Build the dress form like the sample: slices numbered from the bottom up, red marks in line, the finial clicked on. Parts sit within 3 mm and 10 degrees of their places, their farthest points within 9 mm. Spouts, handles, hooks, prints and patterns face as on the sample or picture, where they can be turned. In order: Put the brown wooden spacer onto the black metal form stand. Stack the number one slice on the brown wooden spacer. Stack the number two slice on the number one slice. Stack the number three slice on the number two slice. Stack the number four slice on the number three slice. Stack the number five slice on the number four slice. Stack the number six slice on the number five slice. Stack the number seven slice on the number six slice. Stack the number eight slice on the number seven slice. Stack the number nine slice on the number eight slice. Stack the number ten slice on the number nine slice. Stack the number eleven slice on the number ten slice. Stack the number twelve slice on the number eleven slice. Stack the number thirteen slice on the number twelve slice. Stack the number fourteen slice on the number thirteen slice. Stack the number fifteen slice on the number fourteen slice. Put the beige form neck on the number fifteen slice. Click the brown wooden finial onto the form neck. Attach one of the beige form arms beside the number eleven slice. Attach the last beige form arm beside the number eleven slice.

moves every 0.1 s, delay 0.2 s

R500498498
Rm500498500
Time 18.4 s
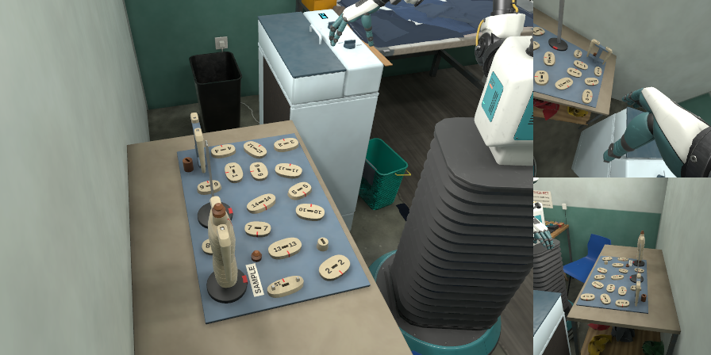C543 R567655568500600500400500506096t515488623i521606624m504606625r487607622l472604602e665576583

Ri498500500m500481499r500489501l500498501
R500499499i496500500m500456485r500458494l502476507
Ri495500500m502445462r502437467l506446496
Rm502459456r503449447l507439468
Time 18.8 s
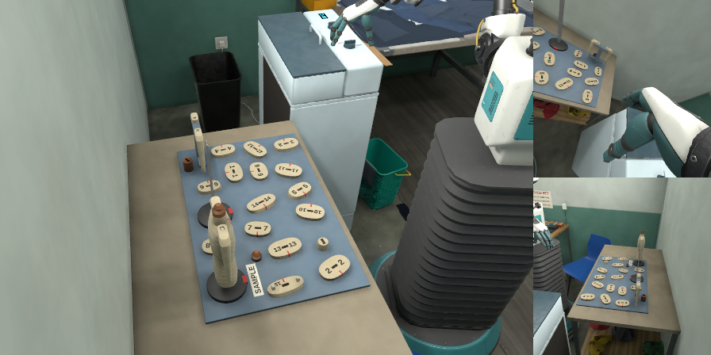C543 R567655568500600500400500506096t515488623i520606624m504594625r487600622l472602603e665576582

Ri498500500m502482469r502476456l505461455
Rr501496479l501488464
R500498498m500499494l500500486
Rm500500495r500500498l501500497
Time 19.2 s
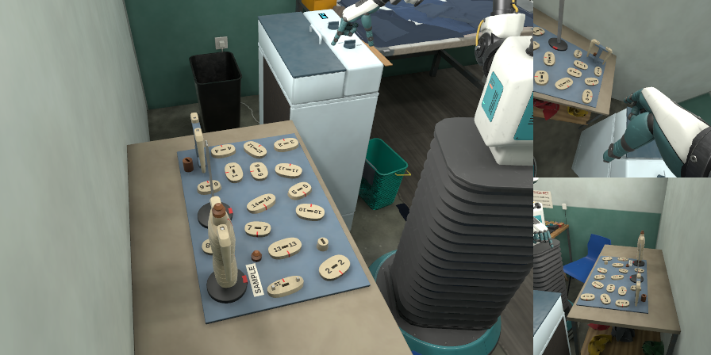C543 R567655568500600500400500506072t515488623i516604624m506544580r490539572l479537570e665576583

R500496498r500501496l501501497
R501490499l500501497e502495504
R501482499r500500498e502488506
R501474499r500500499l500500499e502480506
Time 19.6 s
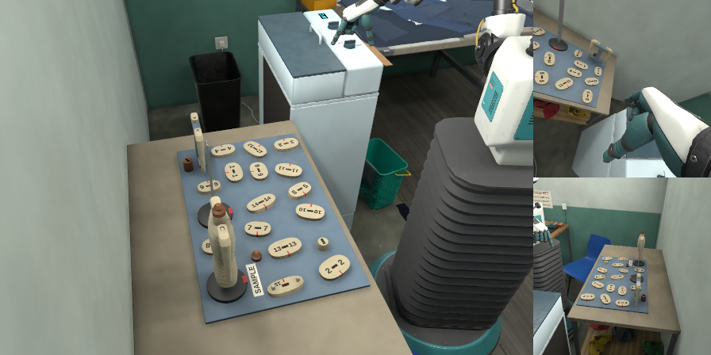C543 R567655568500600500400500506072t515488623i516605624m506544575r490539568l479538562e665576582

R501471498e501474500
R500469498500500500500e503474501
R500470498e503477503
R500470499500500501500e504478505
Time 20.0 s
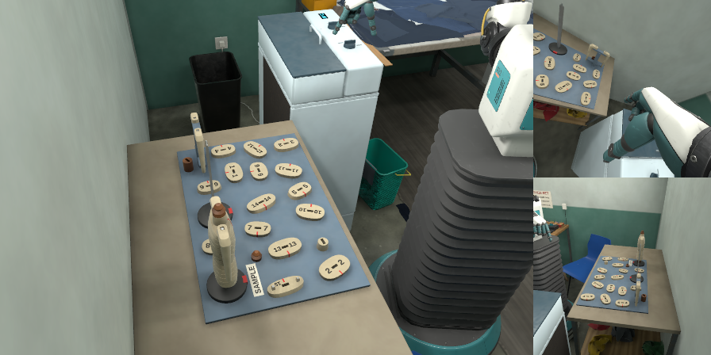C543 R567645568499600500400499506072t515488623i516605624m506544574r490540566l479539560e666568581

R500472499e503479505
R501472499e503479505
R501472498e503478505
R501471498e503478505
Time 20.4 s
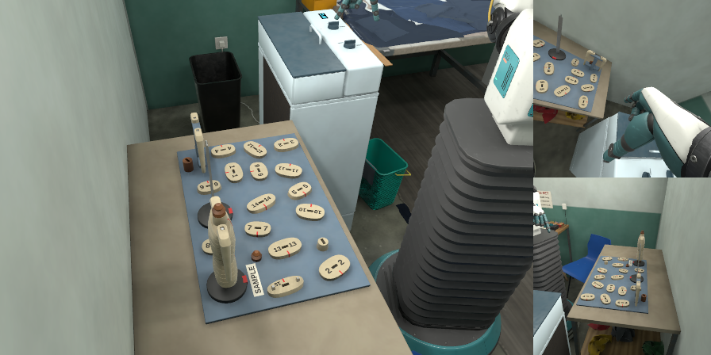C543 R567634568498600500400498506072t515488623i516605624m506544574r490540566l479539560e667557581

R500474497e502479505
R500479498501500500500e499482509
R499486498e499489511
R499493499500500500500
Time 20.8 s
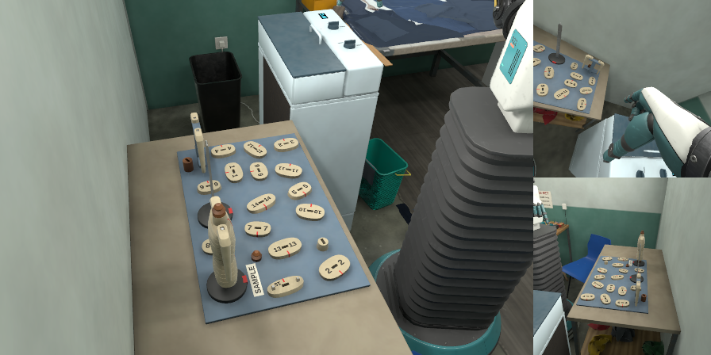C543 R568624568498600500400498506072t515488623i516605624m506544574r490540566l479539560e668547581

hold
R500500498
hold
hold
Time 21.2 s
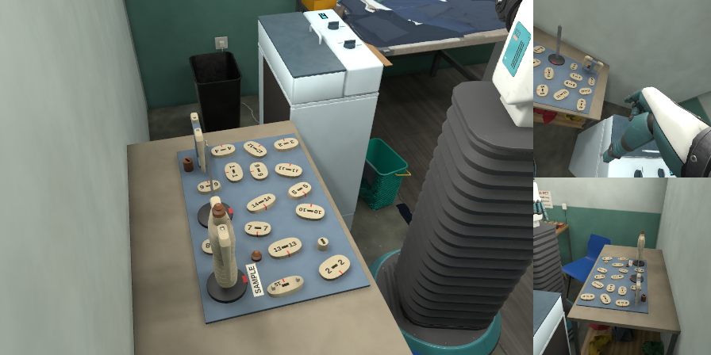C543 R568622568498600500400498506072t515488623i516605624m506544574r490540566l479539560e667544583

hold
R499497499
R499496501
R498494504501500501500
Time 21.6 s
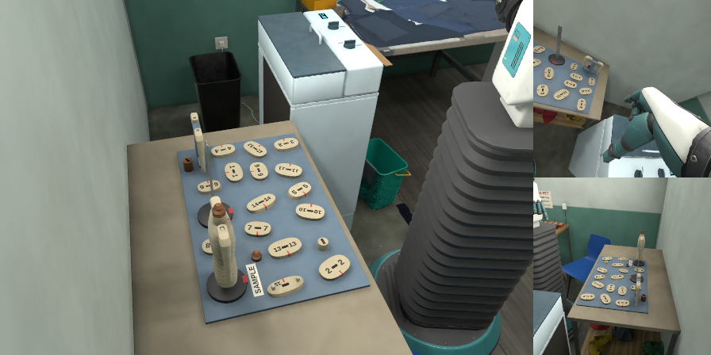C543 R568622568498600500400498506072t515488623i516605624m506544574r490540566l479539560e667544582

R496491508501500502500
R495488511501499503500
R495486515501499504500
R495485519502500504500
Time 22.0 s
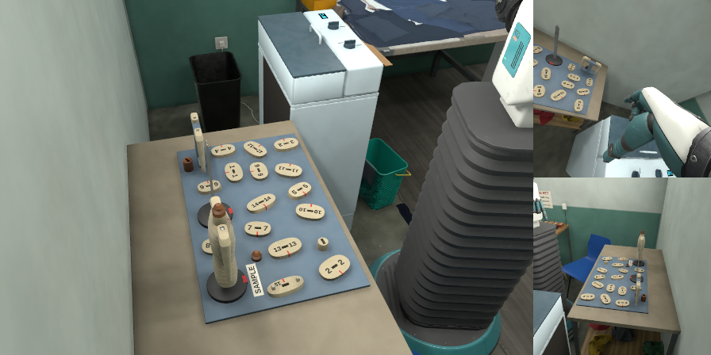C543 R567620571496600501400496506072t515488623i516605624m506544574r490540566l479539560e668545584

R494483523502500505500
R494482526502500505500
R494482529502500505500
R495483533503500505500
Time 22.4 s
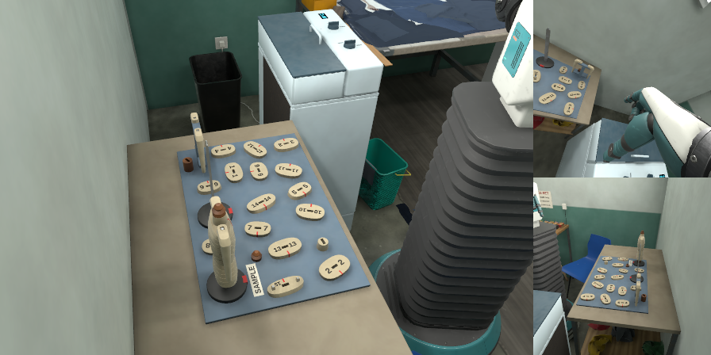C543 R564614579490599502401490505072t515488623i516605624m506544574r490540566l479539560e671551592

R497485537502500504500
R498488539502501504500
R499492541501501503500
R500497542501501503500
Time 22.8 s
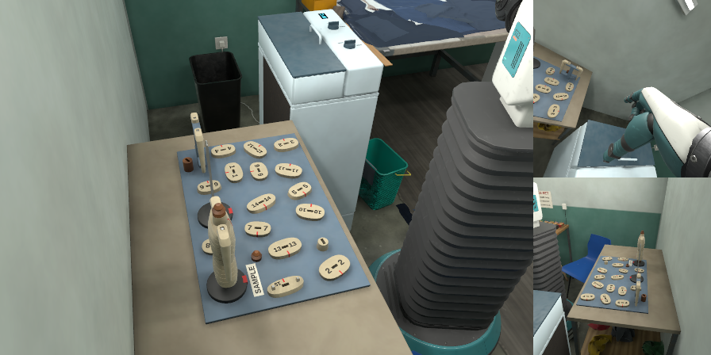C543 R563609592484599505401484505072t515488623i516605624m506544574r490540566l479539560e674562603

R501501542
R502507540500500500500
R502513539499500499500
R501519536498499498500
